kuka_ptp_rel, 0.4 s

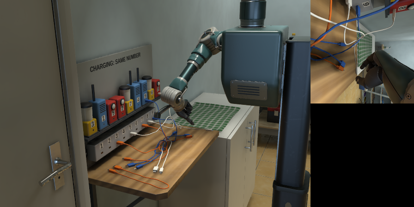R joints 88 48 -131 110 -124 102 -68, 378 -343 83, -51 -39 -77, 61 -79 0, 13, tips 15 27 125, 15 66 126, 6 44 74, -10 40 66, -22 39 60. Torso joints 821. Base. Camera -146 1043 625, 43 -85 -29, -90 -44 -3

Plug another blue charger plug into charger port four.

PTP_REL {A1 -4.38, A2 -6.58, A3 -3.01, A4 -6.89, A5 -5.23, A6 -3.41, A7 -5.94}
GRIP(12.6)
